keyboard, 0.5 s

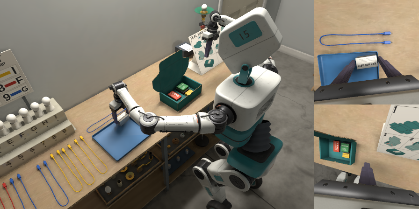R 285 895 1392, -13 98 -12, 70 18 69, 0. L -280 1063 1007, -10 99 9, 65 0 76, 91. Base. Camera 1858, -4 69 72, 100 6 0

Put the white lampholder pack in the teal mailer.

L> f6 x24
